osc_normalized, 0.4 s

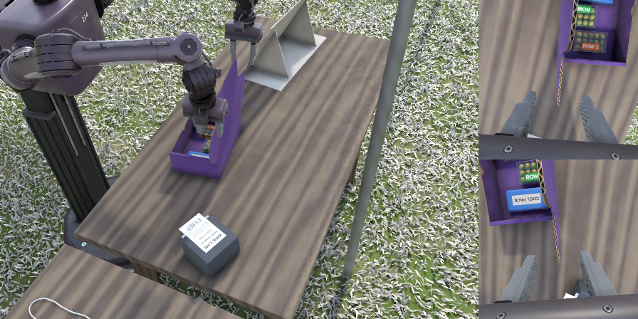R 595 -180 266, -4 17 -99, 100 0 -4, 50. L 594 160 268, -4 -17 -98, -100 1 4, 51. Base. Camera 988 -1054 1156, -23 64 -73, 96 28 -6

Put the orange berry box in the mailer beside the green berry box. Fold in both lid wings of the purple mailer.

[-0.004, 0.003, -0.066, 0.008, 0.002, 0.000, 0.10, -0.001, -0.006, -0.072, 0.000, 0.000, 0.000, 0.08, 0.000, 0.000, 0.000]
